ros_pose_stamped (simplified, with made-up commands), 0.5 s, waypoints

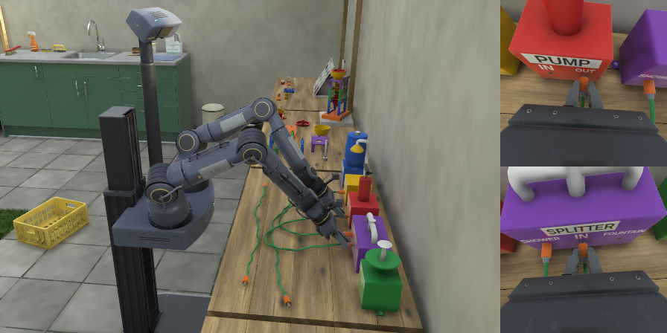R 694 -102 50, 68 0 -74, 0 -100 0, 16. L 695 109 51, 68 0 -73, 0 -100 0, 16. Base. Camera 517 -1505 944, -11 91 -40, 99 12 0
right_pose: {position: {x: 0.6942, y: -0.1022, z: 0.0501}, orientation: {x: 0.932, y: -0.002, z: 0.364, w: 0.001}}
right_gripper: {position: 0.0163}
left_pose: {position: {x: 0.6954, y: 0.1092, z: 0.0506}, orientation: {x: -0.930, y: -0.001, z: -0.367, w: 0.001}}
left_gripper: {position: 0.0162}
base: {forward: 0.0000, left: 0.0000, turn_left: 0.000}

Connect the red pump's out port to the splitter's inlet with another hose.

right_pose: {position: {x: 0.7195, y: -0.1061, z: 0.0540}, orientation: {x: 0.922, y: -0.004, z: 0.386, w: 0.004}}
right_gripper: {position: 0.0000}
left_pose: {position: {x: 0.7205, y: 0.1130, z: 0.0551}, orientation: {x: -0.922, y: -0.003, z: -0.388, w: 0.006}}
left_gripper: {position: 0.0003}
base: {forward: -0.0005, left: 0.0000, turn_left: 0.000}
